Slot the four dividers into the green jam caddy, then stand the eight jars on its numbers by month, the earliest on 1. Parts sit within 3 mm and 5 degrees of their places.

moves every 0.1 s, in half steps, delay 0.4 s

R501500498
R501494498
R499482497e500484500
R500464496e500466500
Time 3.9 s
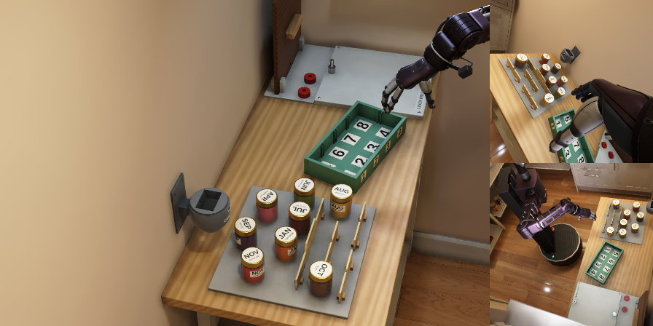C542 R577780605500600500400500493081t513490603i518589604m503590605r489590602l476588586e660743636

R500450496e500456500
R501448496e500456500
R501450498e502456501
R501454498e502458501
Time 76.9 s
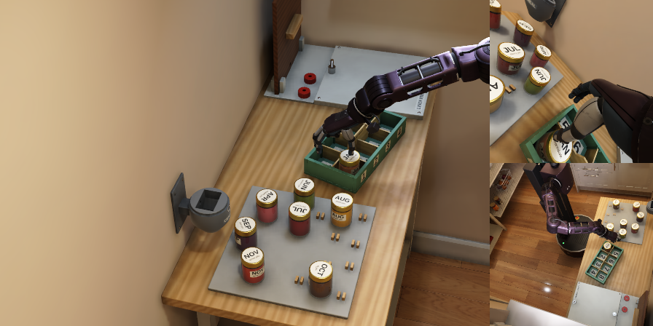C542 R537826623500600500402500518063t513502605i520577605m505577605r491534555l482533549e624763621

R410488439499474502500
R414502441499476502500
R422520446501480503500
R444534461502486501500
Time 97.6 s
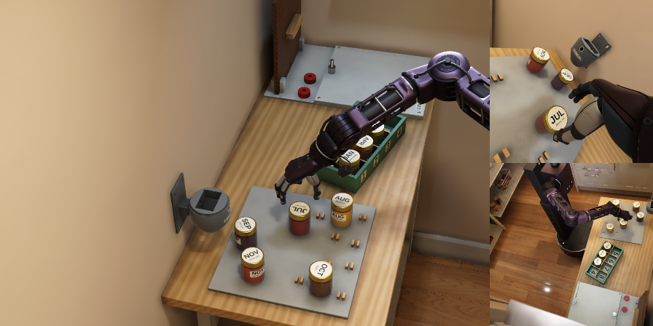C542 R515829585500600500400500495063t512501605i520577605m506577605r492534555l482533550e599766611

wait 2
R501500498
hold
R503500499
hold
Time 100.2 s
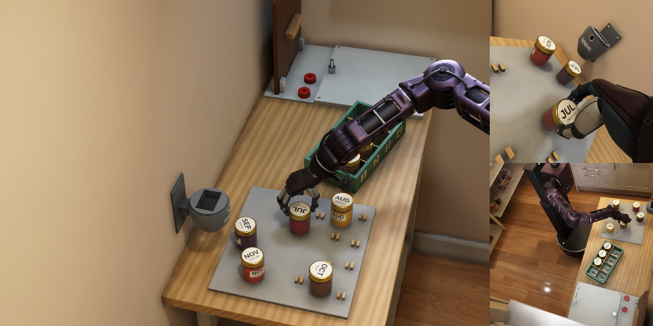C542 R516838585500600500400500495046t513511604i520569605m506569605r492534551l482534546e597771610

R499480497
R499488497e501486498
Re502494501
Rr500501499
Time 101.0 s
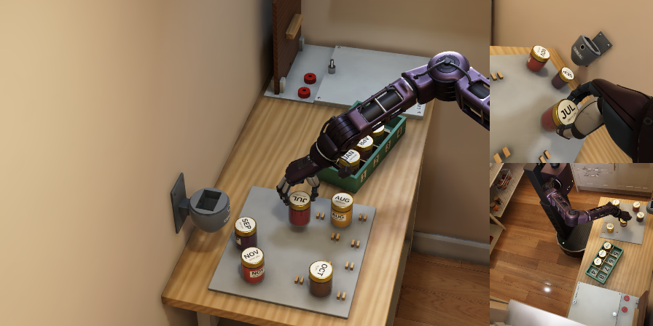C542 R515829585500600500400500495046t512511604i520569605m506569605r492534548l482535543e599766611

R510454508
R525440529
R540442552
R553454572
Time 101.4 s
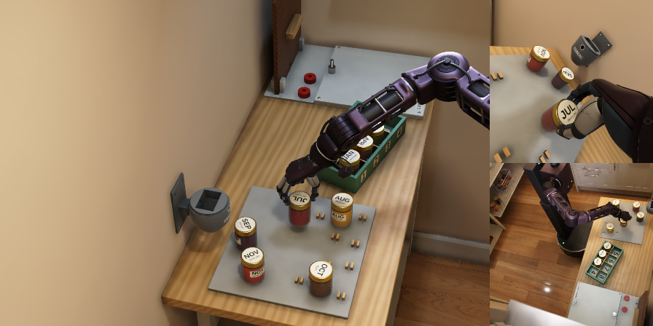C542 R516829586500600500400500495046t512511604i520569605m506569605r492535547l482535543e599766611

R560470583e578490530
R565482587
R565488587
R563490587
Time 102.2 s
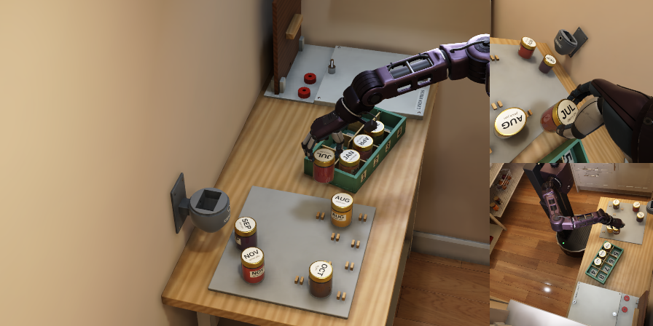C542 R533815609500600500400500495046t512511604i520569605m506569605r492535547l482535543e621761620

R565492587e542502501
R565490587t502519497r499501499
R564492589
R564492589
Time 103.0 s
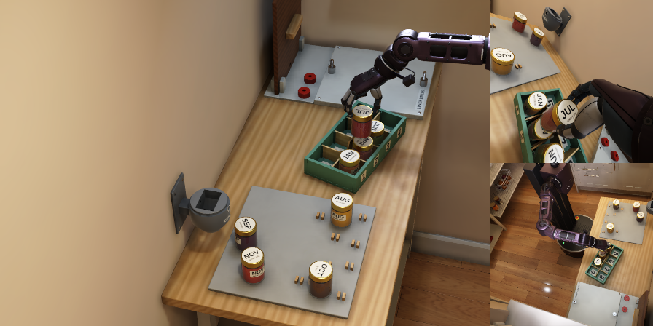C542 R559813647500600500400500495046t513511604i520569605m506569605r491536547l482535543e643766622

R542542557
R524548531
R511542511
R501528498
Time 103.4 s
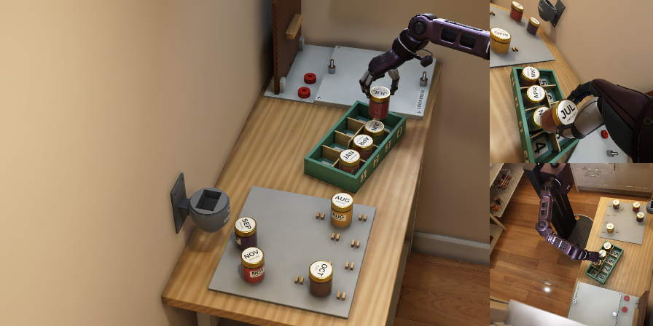C542 R572813665500600499400500495046t513511604i520569605m506569605r491536547l482535543e643768622

R500512496
hold
hold
R501496496
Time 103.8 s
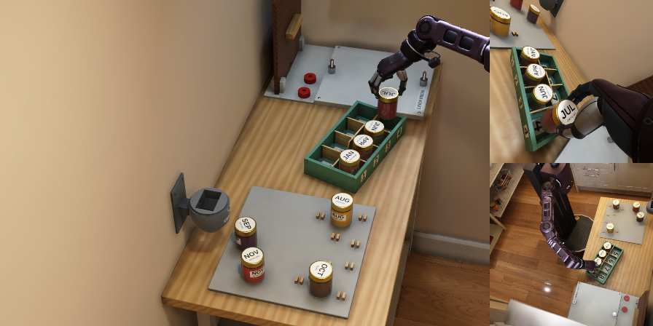C542 R578823674500600500400500495046t513511604i520569605m506569605r491536547l482535543e638772622

hold
hold
hold
hold
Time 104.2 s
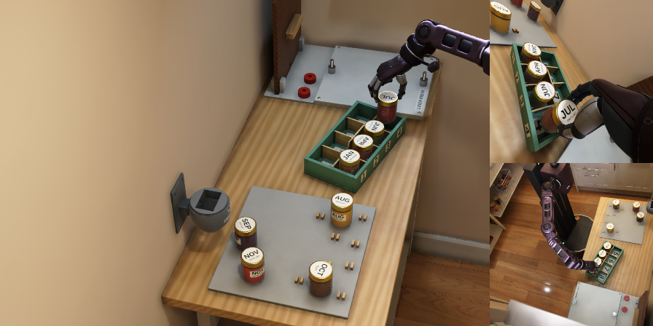C542 R578825673500600500400500495046t513511604i520569605m506569605r491536547l482535543e638773622

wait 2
R500506494e497498501
R500520494e496506500
R500536494e491516501
R500546496e488520498
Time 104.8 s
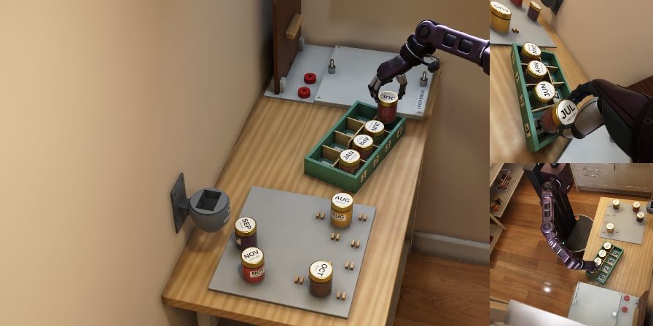C542 R578825673500600500400500495046t513511604i520569605m506569605r491536547l482535543e638773622

R500544496
R500536496
R501522496
R501512496t500514498i499493500m500492499
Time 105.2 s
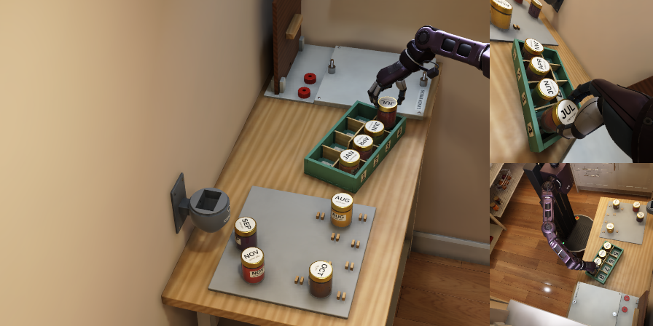C542 R578830673500600500400500495046t513511604i520569605m506569605r491536547l482535543e637774622

Rt500505500i500498500m500497500
R501496496t500499500i500501500m500501500
Rt500497500i500503500m500503500
Rt500495500i500505500m500505500
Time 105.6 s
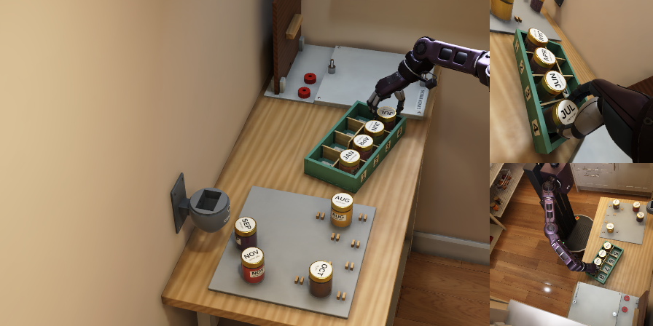C542 R578837673500600500400500495046t513511604i520569605m506569605r491536547l482535543e635778622

Rt500494500i500505500m500505500r500499504l500500501
Rt500496500i500502500m500502500r500499503l500498505
Rt500499500r500498506
R499486497r500500503l500500502
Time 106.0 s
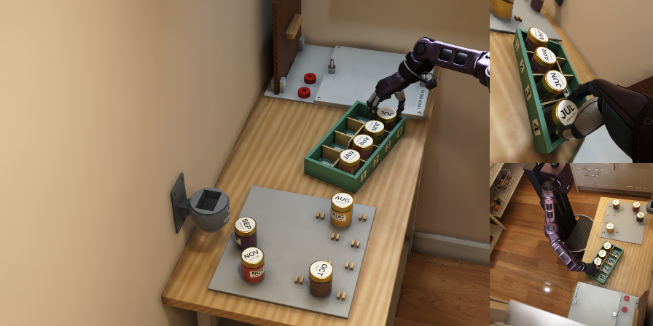C542 R578838673500600500400500495051t513508605i520571605m506571605r491536547l482535543e635778622

R500466496r500500503l501500501
R490452475t500497500i500503500m500503500l501500501
R478450442r500500502l501499502
R464458415
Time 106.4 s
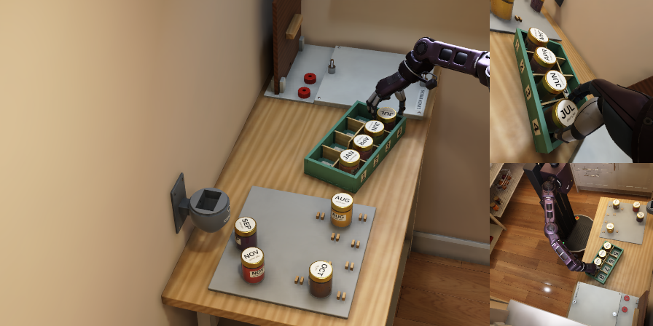C542 R578837673500600500400500495058t513504605i520575605m506574605r491534552l481533548e635778622

R457468400l500500501
R453478394r500499501l500500501
R452484391e517486500
R452488391
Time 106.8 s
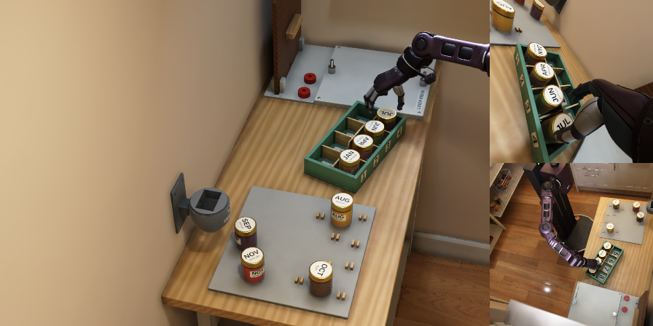C542 R575829666500600500400500495062t513502605i520577605m506577605r491534554l482533549e641773622

R454488392
R454488392
R454486392
R452488391
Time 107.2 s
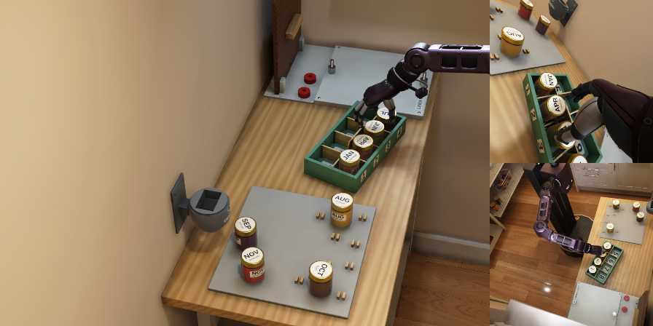C542 R566825646500600501400500495063t513501605i520577605m506577605r491534555l482532550e648770622

R453488394e455480500
R453490394e449474499
R453492394
R454504396
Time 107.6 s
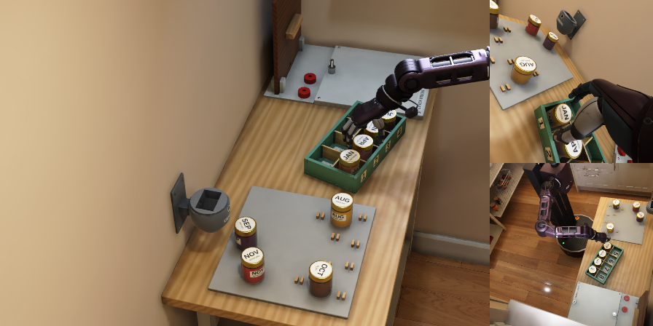C542 R556822624500600501400500495063t513501605i520577605m506577605r491534555l482532550e645768622

R459522407
R471538431
R484542464
R495536485
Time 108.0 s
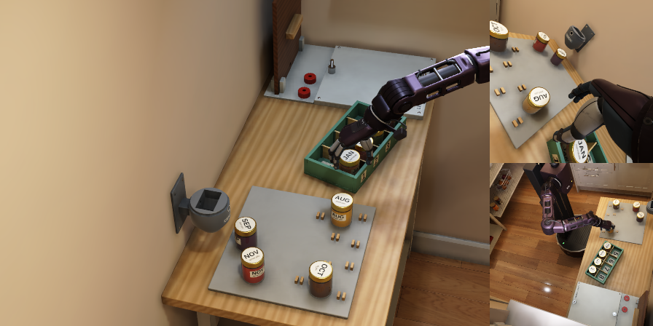C542 R546821603500600501400500495063t513501605i520577605m506577605r491534555l482532550e634764622

R501522496
R501510498
R501502498
hold
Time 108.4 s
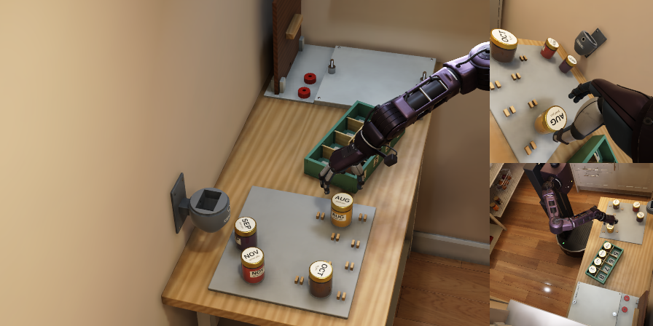C542 R541828591500600500400500495063t513501605i520577605m506577605r491534555l482532550e623767621

hold
hold
hold
hold
R500500500
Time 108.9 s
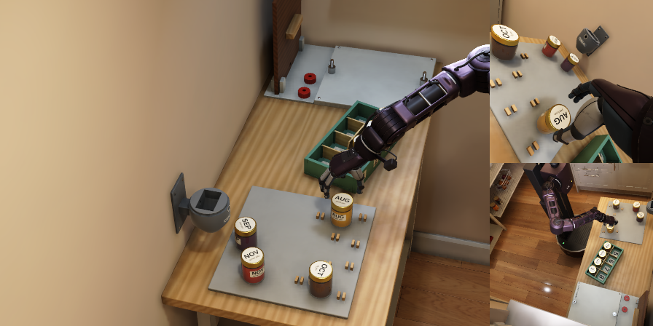C542 R541830591500600500400500495063t513501605i520577605m506577605r491534555l482532550e623769621

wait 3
R499514497t500502500i499499500m500499500
R501530498t500508500i499496500m500496500r500500499l500501499
R501536498t500510500i500490500m500489500r501500500l501500500
R501528498t500503500i500498500m500498500
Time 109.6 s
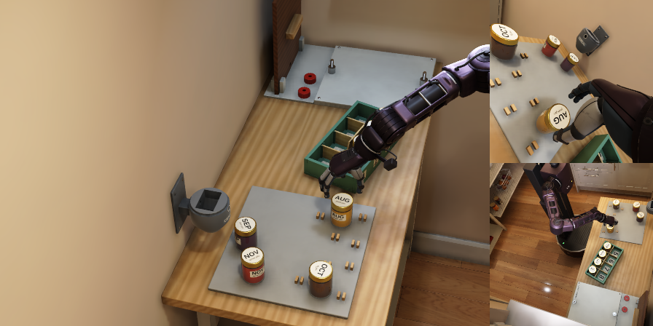C542 R541830592500600500400500495063t513501605i520577605m506577605r491534555l482532550e623769621

R501518498t500509499i500495500m500495499r500500499l500500499
R501510498t500499500i500495500m500499500r499500500l500500501
Rt500498500i500496500m499500500l500500501
Rt500504500i500499500m500498500
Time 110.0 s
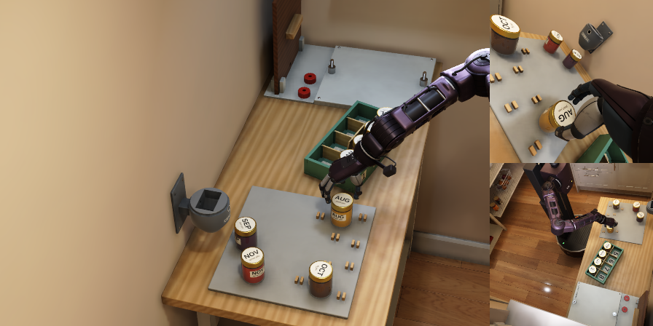C542 R541836592500600500400500495049t513509605i520571605m506570605r492534555l482533550e622771621

Rt501513499i499496500m500495499r500501498l500500498
Rt501520497i499492499m500491498r500500497l501500498
Ri499491499l501500498
R499498497t501519497i499489499m500490499r500500498l501500498
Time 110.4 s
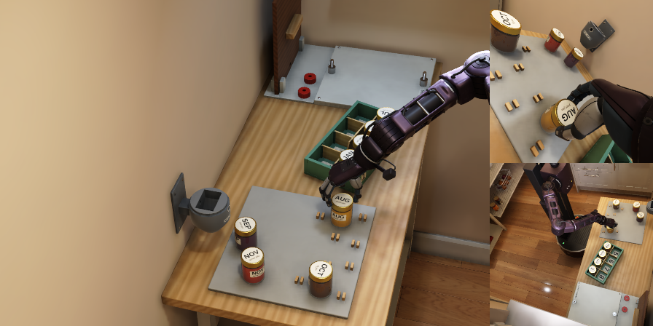C542 R541838592500600500400500495049t513508605i520569606m505570605r491534555l482533550e622772620

R499490497r500500498
R499482497r500500498l500500498
R500470496i499490499m500491498r500500498l500500498
R501464496e506478502
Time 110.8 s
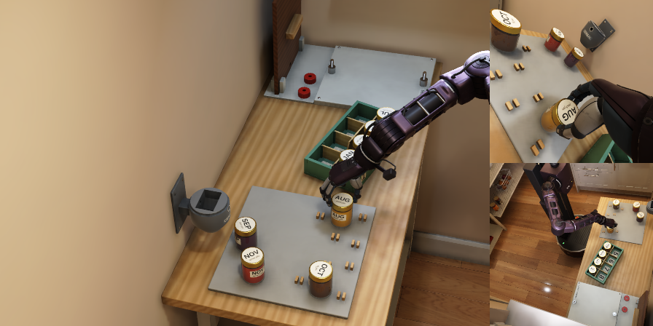C542 R541838592500600500400500495046t513511604i520569605m505569605r491534553l483533548e622773621

R501464496r500501498l500501498
R501470498
R501480498
R501488498r500501498l500501499
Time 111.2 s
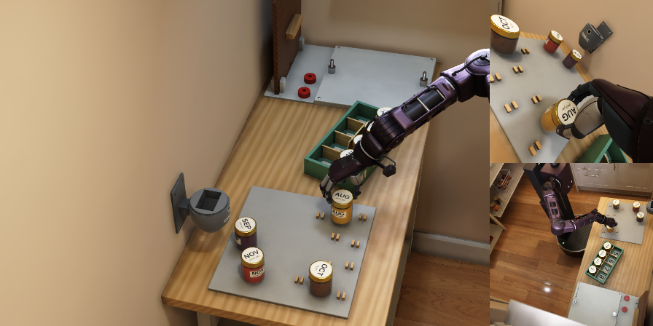C542 R541834592500600500400500495045t513511605i520569605m505569605r492534550l482533546e622771621

hold
hold
hold
R498480506
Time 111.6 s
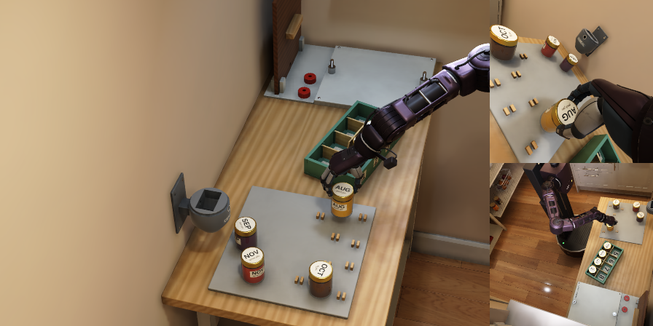C542 R541829592500600500400500495045t513511605i520569605m505569605r492534549l482534544e623768621

R497464518
R495456545
R494458571
R491462589
R489466594
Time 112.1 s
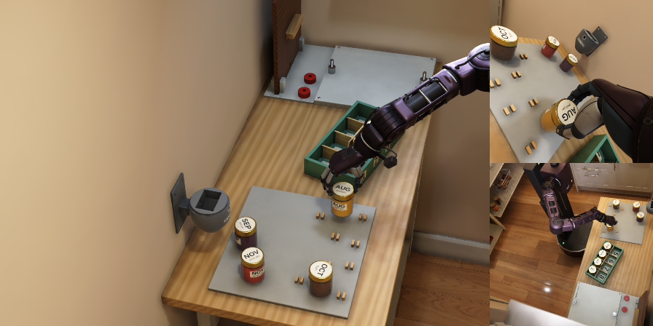C542 R541828592500600500400500495045t513511605i520569605m505569605r492535547l482535543e623767621

R488470598
R488474598
R489480599
R489488599
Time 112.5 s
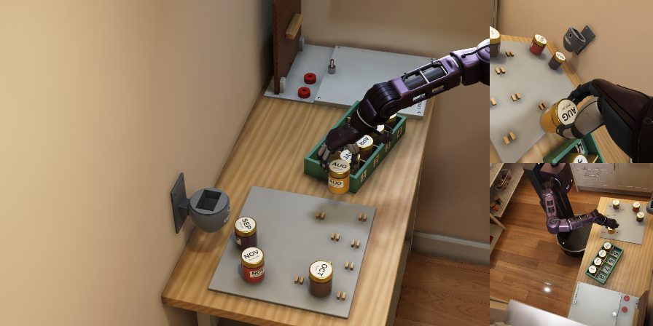C542 R539820605500600500400500495045t513511605i520569605m505569605r492535547l482535543e627764621

R490510586
R494532566
R496542537
R499538513
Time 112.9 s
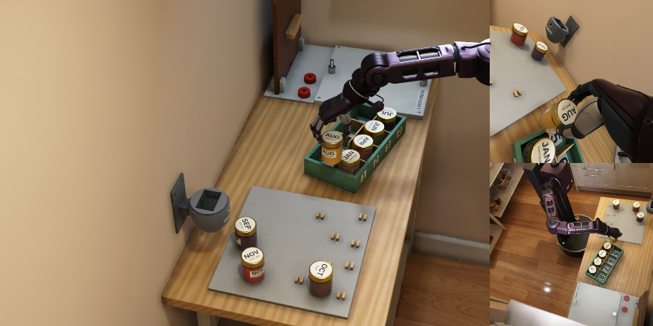C542 R537815626500600499400500495045t513511605i520569605m505569605r492535547l482535543e626765621

R501524498
R501510496
R501502496
hold
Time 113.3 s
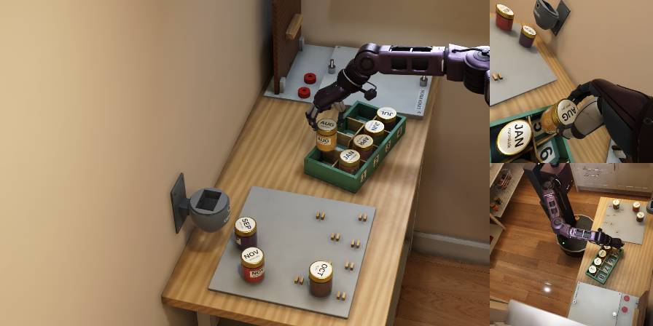C542 R535821641500600499400500495045t513511605i520569605m505569605r492535547l482535543e620770620

hold
hold
hold
R501496496
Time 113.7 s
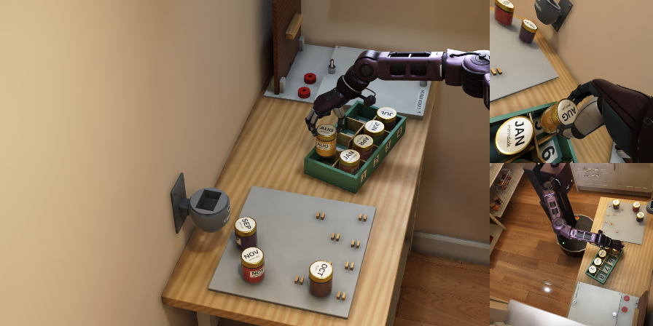C542 R535825641500600500400500495045t513511605i520569605m505569605r492535547l482535543e619771620

R502496494
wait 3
R501508496
R500520496
R500536496
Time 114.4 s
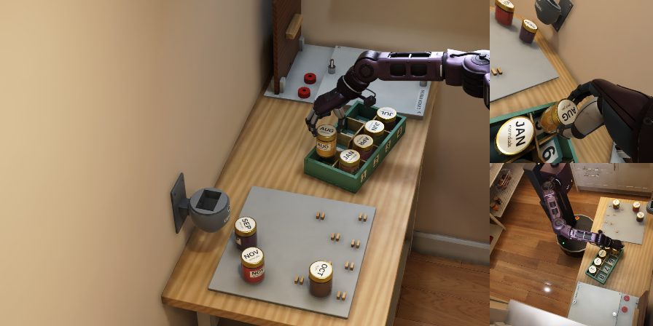C542 R535825641500600500400500495045t513511605i520569605m505569605r492535547l482535543e620771620

R501544496
R503544497
R501534498
R501522498
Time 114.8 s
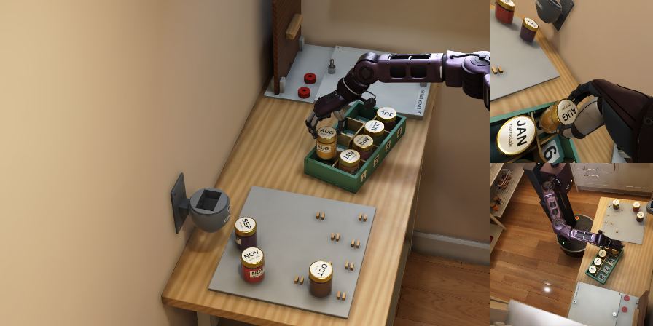C542 R535827641500600500400500495045t513511605i520569605m505569605r492535547l482535543e619773620

R501512496t500514498i500493499m500493498r500501500
Rt500505500i500498500m500498500
R501496496t500499500i500501500m500501500r500499500
Rt500497500i500503500m500503500r500499500
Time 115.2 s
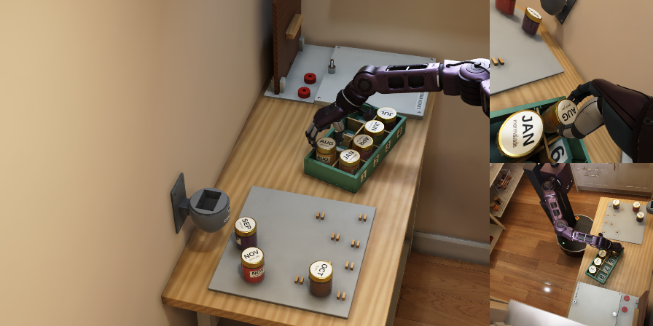C542 R535836641500600500400500495045t513511605i520569605m505569605r492535547l482535543e618777619

Rt500495500i500505500m500505500
Rt500495500i500505500m500505500r500499503l500500501
Ri500502500m500503500l501499505
Rt500499500r500501504
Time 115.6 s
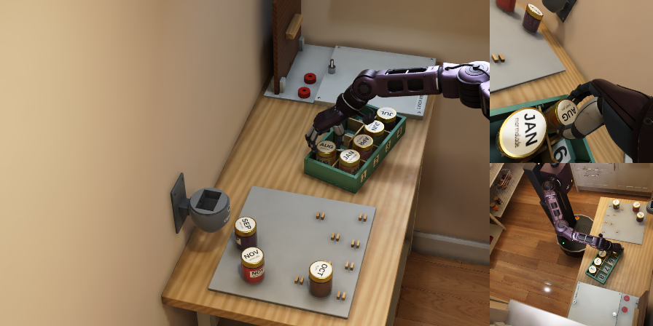C542 R535838641500600500400500495048t512509605i520570605m505570605r492536547l482535543e618778619

Rr500500505l500499502
R501496496l500500501
R500478496500502500500l500500501
R497458492500504500500t500497500i500503500m500503500r500500502l500499502
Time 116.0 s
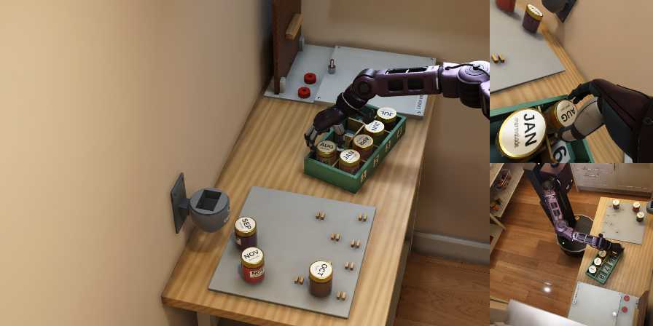C542 R535837641500600500400500495058t512504605i520575605m505575605r492534550l482534545e618778619

R480450469500510500500l500500501
R460452444500520500500m500502500l500500501
R442462422500528500500
R435474413500532500500
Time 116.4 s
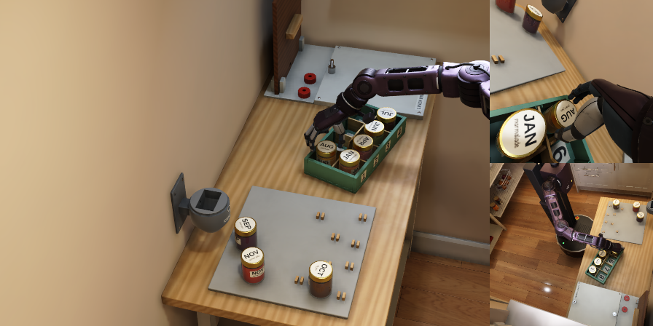C542 R535836641500600500400500495058t512504605i520574605m505575605r492534554l482533548e618777619

R434482410500534500500
R434486410500536500500
R433486412499538502500
R435486413499538502500e425482456
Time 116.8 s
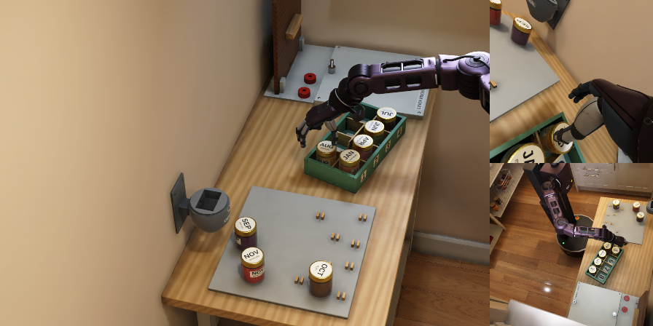C542 R528827631500600500400500508063t512502605i520577605m505577605r492534556l482533550e615771619

R435486413500540500500
R437486413500540500500
R434484410500538500500
R434488410500536500500
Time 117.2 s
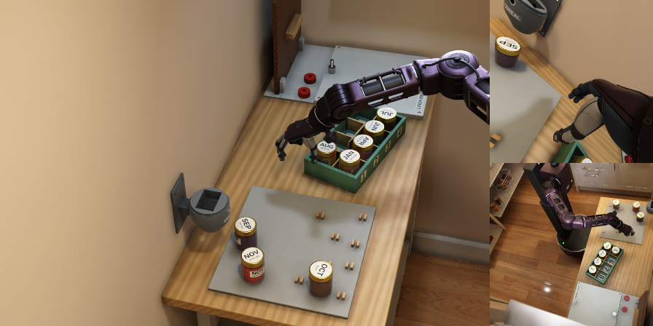C542 R514824614500600500405500532063t512501605i520577605m505577605r492534556l482533550e602767613

R434492410500536500500e421502400
R435500413502534501500e424508387
R441514421502530501500
R451532432499524502500
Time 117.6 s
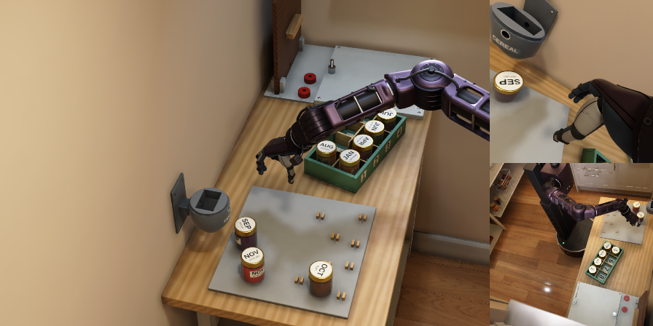C542 R501821597500600500417500556063t512501605i520577605m505577605r492534556l482533550e585765600

R472540457499516502500e470550422
R489540483e487546463
R501530498502502501500e496534488
R502516501
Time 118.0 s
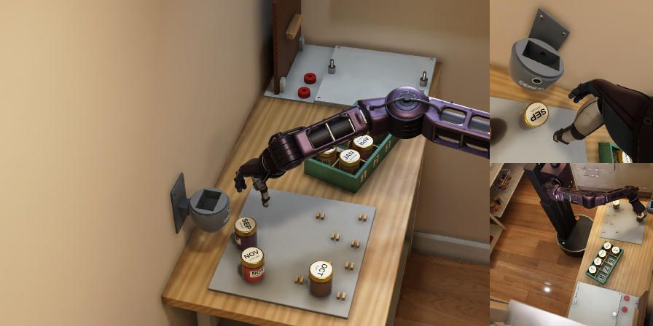C542 R487822580501600500433500574063t512501605i520577605m505577605r492534556l482533550e569767578

hold
hold
hold
hold
